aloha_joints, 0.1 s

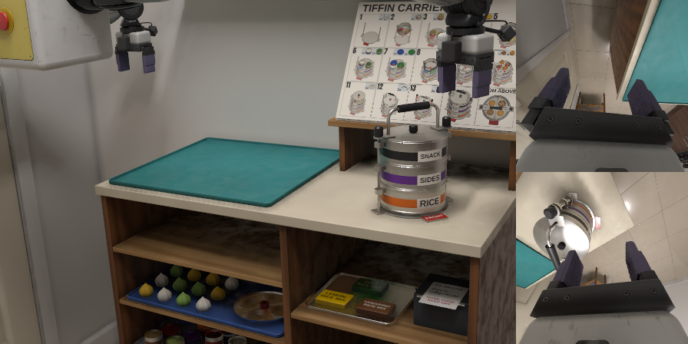R joints 97 78 -112 61 99 -76 1, 442 -724 266, 0 0 -100, -33 -95 0, 70. L joints 54 43 -50 92 64 -103 37, 559 299 238, 0 0 -100, 0 -100 0, 94. Torso joints 490. Base. Camera -859 -1216 532, 76 58 -29, 60 -80 -5
[0.937, 0.746, -0.875, 1.607, 1.119, -1.796, 0.649, 1.00, 1.685, 1.355, -1.963, 1.058, 1.734, -1.335, 0.010, 0.74, 0.490, 0.000, 0.000, 0.000]

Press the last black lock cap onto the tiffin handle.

[0.938, 0.746, -0.875, 1.606, 1.118, -1.796, 0.647, 1.00, 1.684, 1.411, -1.948, 1.056, 1.720, -1.346, -0.043, 0.74, 0.490, 0.000, 0.000, 0.000]
